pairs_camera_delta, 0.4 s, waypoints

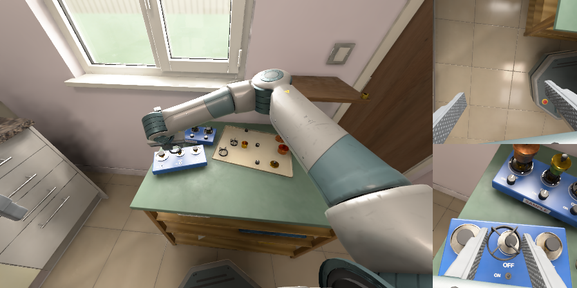R -196 9 672, -9 23 97, 99 -11 12, 56. L -504 160 307, 0 73 69, 99 -11 12, 128. Base. Head -10 43. Camera 1353, 0 -73 -69

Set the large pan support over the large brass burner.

R: position x=-72 y=+11 z=+0 rotation rx=+0.5 ry=+2.3 rz=+2.8 grip=-10 | L: position x=+1 y=+0 z=-1 rotation rx=+0.1 ry=+0.0 rz=+0.0 | base forward=+0 left=+0 turn_left=+0.0
